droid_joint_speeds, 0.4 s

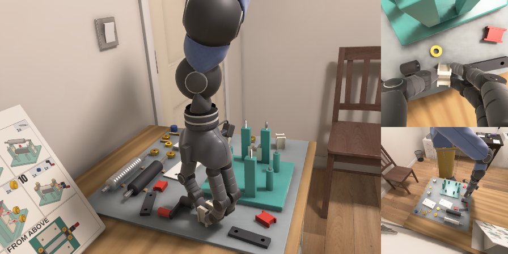R joints 106 3 -125 87 -56 17 40, 794 107 44, 1 0 -100, -70 71 -1, 18, tips 0 -21 176, 15 19 178, -15 19 178. Torso joints 714. Camera 778 612 429, 7 -92 -38, -100 -4 -8

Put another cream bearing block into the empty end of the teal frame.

[0.15, 0.16, 0.20, 0.21, -0.20, 0.04, 0.68, 0.98, 0.000, 0.000, 0.000, 0.000, 0.000, 0.000, 0.000, 0.000, 0.000, 0.002]
